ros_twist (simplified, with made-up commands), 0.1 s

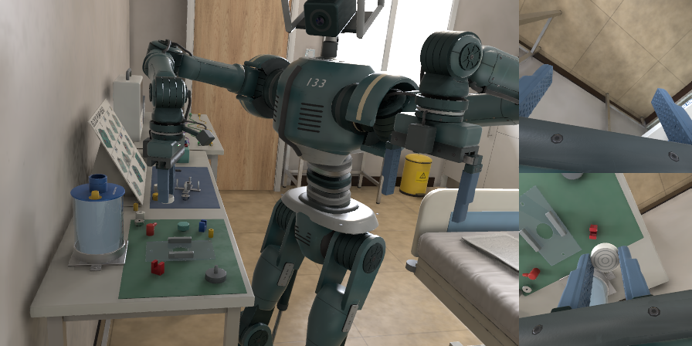R 471 16 209, 0 0 -100, 66 75 0, 29. L 279 473 327, 1 1 -100, -1 100 1, 110. Base. Camera 861 818 544, -59 -75 -30, -80 60 8

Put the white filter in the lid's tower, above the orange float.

right_twist: {linear: {x: 0.079, y: -0.183, z: 0.093}, angular: {x: -0.01, y: 0.08, z: 0.50}}
right_gripper: {position: 0.024}
left_twist: {linear: {x: 0.000, y: 0.000, z: 0.000}, angular: {x: 0.00, y: 0.00, z: 0.00}}
left_gripper: {position: 0.110}
cmd_vel: {linear: {x: 0.000, y: 0.000}, angular: {z: 0.00}}
